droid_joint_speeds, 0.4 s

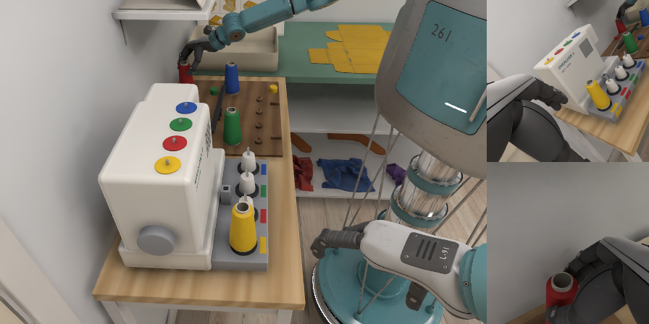R joints 4 59 -7 60 33 -21 93, 449 -696 97, 62 13 -77, 21 -98 0, 37, tips 15 20 124, 21 71 125, 4 73 125. L joints 46 50 -36 89 98 -67 -37, 496 237 254, -4 -27 -96, -52 83 -21, 96, tips 15 12 123, 21 -106 124, 4 -106 125. Torso joints 408. Base. Camera 722 368 624, -31 -68 -66, -91 42 0

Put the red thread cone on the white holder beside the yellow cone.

[-0.78, 0.08, 0.63, 1.00, -0.40, -0.49, 0.53, 0.78, 0.001, 0.017, -0.003, -0.001, -0.013, -0.002, 0.000, -0.007, 0.000, 0.00, 0.00, 0.00, 0.00, 0.00, 0.00, 0.00, 0.00, 0.000, 0.000, 0.000, 0.000, 0.000, 0.000, 0.000, 0.000, 0.000, -0.003, 0.000, 0.000, 0.000]
